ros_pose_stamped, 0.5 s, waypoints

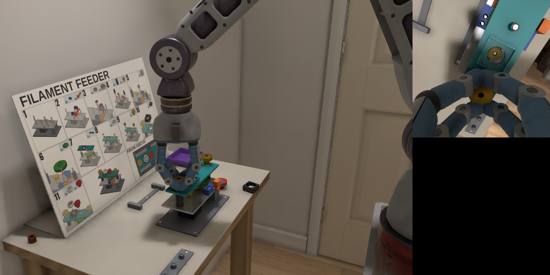R 761 140 113, -1 1 -100, -89 -46 0, 0, tips 20 -3 145, 18 3 145, -18 4 146, -18 -2 145. Base. Camera 396 762 495, 41 -83 -37, -90 -44 -1
pose: {position: {x: 0.7608, y: 0.1401, z: 0.1126}, orientation: {x: -0.854, y: 0.519, z: 0.006, w: 0.002}}
gripper: {position: 0.0000}
thumb: {thumb_x: 0.0197, thumb_y: -0.0033, thumb_z: 0.1452}
index: {index_x: 0.0184, index_y: 0.0026, index_z: 0.1447}
middle: {middle_x: -0.0184, middle_y: 0.0035, middle_z: 0.1461}
ring: {ring_x: -0.0184, ring_y: -0.0022, ring_z: 0.1448}
base: {forward: 0.0000, left: 0.0000, turn_left: 0.000}

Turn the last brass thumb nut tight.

pose: {position: {x: 0.7617, y: 0.1396, z: 0.1133}, orientation: {x: -0.981, y: 0.193, z: 0.003, w: -0.001}}
gripper: {position: 0.0233}
thumb: {thumb_x: 0.0183, thumb_y: -0.0191, thumb_z: 0.1464}
index: {index_x: 0.0184, index_y: 0.0192, index_z: 0.1464}
middle: {middle_x: -0.0184, middle_y: 0.0215, middle_z: 0.1469}
ring: {ring_x: -0.0184, ring_y: -0.0191, ring_z: 0.1465}
